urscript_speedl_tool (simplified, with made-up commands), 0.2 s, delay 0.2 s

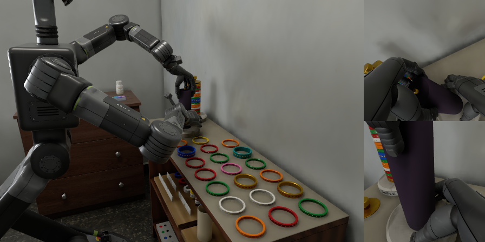R 10 430 1164, -24 72 65, 86 -16 49, 96, tips 15 -13 121, 21 105 125, 4 105 125, -13 105 122, -28 103 103. L 12 289 1168, -1 100 0, -84 0 -54, 52, tips 15 -13 124, 22 -80 125, 4 -80 126, -12 -74 122, -27 -76 109. Base. Camera 475, 0 34 94, 100 1 0

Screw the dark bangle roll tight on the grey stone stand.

right: speedl(in_tool([0.000, 0.000, 0.000, 0.00, 0.00, 0.00]), a=5)
right: rq_move(0)
right: set_thumb([0.000, 0.000, 0.000])
right: set_index([0.000, 0.000, 0.000])
right: set_middle([0.000, 0.000, 0.000])
right: set_ring([0.000, 0.000, 0.000])
right: set_little([0.000, 0.000, 0.000])
left: speedl(in_tool([-0.002, 0.004, 0.000, 0.01, 0.01, 1.47]), a=5)
left: rq_move(157)
left: set_thumb([0.000, 0.000, 0.000])
left: set_index([0.000, 0.000, 0.000])
left: set_middle([0.000, 0.000, 0.000])
left: set_ring([0.000, 0.000, 0.000])
left: set_little([0.000, 0.000, 0.000])
set_base([0.000, 0.000, 0.00])
